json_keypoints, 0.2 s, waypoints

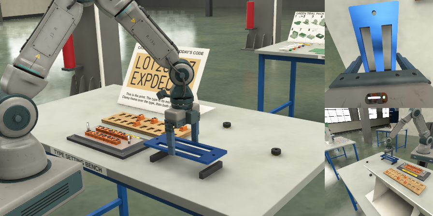R 402 -321 63, 0 -1 -100, 98 -20 0, 100. Base. Camera -609 -857 535, 82 49 -29, 50 -86 -5
{"arm": {"points": [401.9, -319.8, 182.9, 343.0, -308.4, 63.0, 460.0, -332.9, 62.8]}, "base": [0.0, 0.0, 0.000]}

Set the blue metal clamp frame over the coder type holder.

{"arm": {"points": [412.4, -237.4, 215.4, 359.3, -226.0, 95.2, 466.4, -248.5, 95.6]}}
